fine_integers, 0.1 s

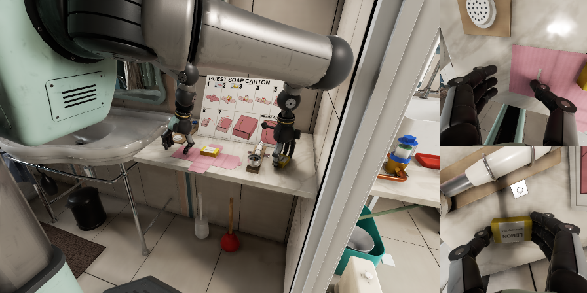R 575 -411 883, 5 -2 -100, 98 -19 5, 65, tips 0 -45 145, 23 36 146, 0 38 147, -23 38 147. L 463 -1 888, -3 25 -97, 9 -96 -25, 57, tips 0 38 145, 23 -37 147, 0 -37 146, -23 -37 146. Base. Camera -168 -498 1326, 79 37 -49, 43 -90 0
57508,-41119,88337,23912,19707,379,6538,0,-4491,14510,2303,3637,14629,0,3817,14687,-2303,3786,14689,46285,-144,88764,-28843,-1374,270,5739,0,3845,14505,2303,-3661,14661,0,-3665,14636,-2303,-3668,14629,0,0,0

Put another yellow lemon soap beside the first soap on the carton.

57473,-41149,88578,23915,19705,380,5091,0,-3384,14414,2303,3086,14541,0,3076,14645,-2303,3052,14645,46233,48,88624,-28806,-1318,293,5955,0,3993,14483,2303,-3687,14660,0,-3691,14635,-2303,-3694,14629,-11,-3,-1
